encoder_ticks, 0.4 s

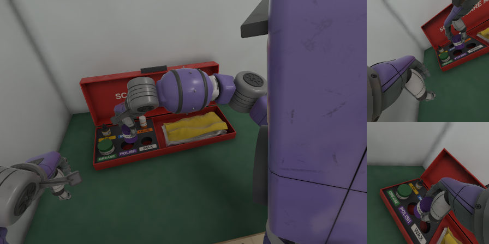R joints 138 10 -87 82 -116 81 -111, 626 76 107, 4 1 -100, 99 9 4, 38, tips 14 19 124, 24 72 125, 6 72 125, -10 44 55. L joints 140 78 -78 121 82 -75 35, 509 285 142, 9 -1 -100, -98 17 -9, 43, tips 14 -17 124, 21 -76 125, 4 -76 125, -13 -77 122. Torso joints 249. Base. Camera 163 197 550, 58 -45 -68, -61 -79 0
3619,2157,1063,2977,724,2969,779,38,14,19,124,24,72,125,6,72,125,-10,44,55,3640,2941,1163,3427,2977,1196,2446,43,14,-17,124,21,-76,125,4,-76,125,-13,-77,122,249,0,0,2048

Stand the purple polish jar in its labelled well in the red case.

3594,2123,1046,2934,698,2939,784,23,16,37,121,22,63,123,6,64,123,-10,44,55,3640,2941,1163,3427,2978,1197,2446,43,15,-17,124,21,-76,125,4,-76,125,-13,-77,122,249,0,0,2048
